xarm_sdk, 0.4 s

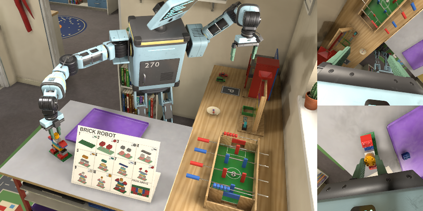R 460 -661 146, 0 0 -100, -63 78 0, 30. L 473 353 512, 0 0 -100, 0 -100 0, 110. Base. Camera 1686 -426 1175, -78 21 -59, 24 97 3
right.set_servo_cartesian([460.0, -661.2, 146.2, -179.9, 0.0, -141.2])
right.set_gripper_position(229)
left.set_servo_cartesian([473.4, 353.4, 511.7, 180.0, 0.0, 0.0])
left.set_gripper_position(850)
base.move(0.0, 0.0, 0.0)

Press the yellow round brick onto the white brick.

right.set_servo_cartesian([459.9, -660.6, 143.4, -179.9, 0.0, -141.2])
right.set_gripper_position(0)
left.set_servo_cartesian([473.5, 353.5, 511.7, 180.0, 0.0, 0.0])
base.move(-0.1, -0.1, 0.0)
